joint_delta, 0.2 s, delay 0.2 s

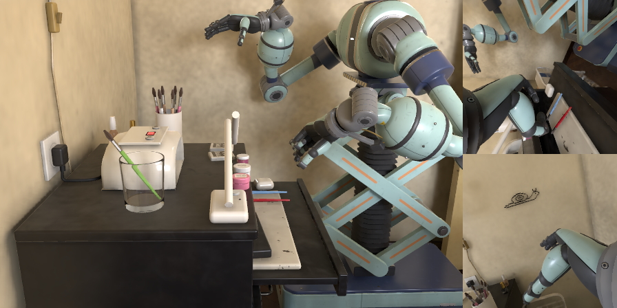R joints 50 15 -34 138 10 -98 89, 512 -25 378, 52 67 -53, 85 -42 30, 96, tips 15 -12 123, 21 106 124, 4 106 125, -13 107 122. L joints -30 39 47 124 97 -80 -106, 348 422 108, 67 1 -74, -1 100 0, 14, tips 17 -27 107, 17 -67 107, 6 -43 74, -10 -40 66. Torso joints 202. Camera 509 1413 439, -1 -96 -29, -100 1 0

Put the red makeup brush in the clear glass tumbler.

L553581395430487496543501t500500500i499500500m500500500r500500499
